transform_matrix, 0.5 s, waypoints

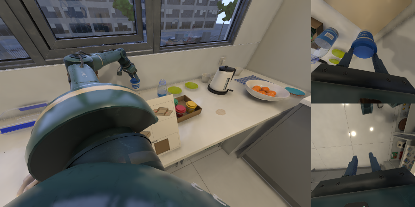R 379 -227 206, 1 0 -100, 0 100 0, 34. L 299 789 197, 39 12 -91, -32 95 -1, 56. Base. Head 60 40. Camera 71 74 563, 38 66 -64, 87 -50 0
right matrix: -1.000 -0.002 0.007 0.379 -0.002 1.000 -0.002 -0.227 -0.007 -0.002 -1.000 0.206; gripper: 0.034
left matrix: -0.863 -0.317 0.393 0.299 -0.292 0.949 0.124 0.789 -0.412 -0.008 -0.911 0.197; gripper: 0.056
base: 0.000 0.000 0.000
head: 1.051 0.699

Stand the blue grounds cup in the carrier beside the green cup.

right matrix: -1.000 -0.002 0.007 0.379 -0.002 1.000 -0.001 -0.228 -0.007 -0.001 -1.000 0.206
left matrix: -0.887 -0.229 0.400 0.352 -0.212 0.973 0.086 0.604 -0.409 -0.008 -0.912 0.201; gripper: 0.051
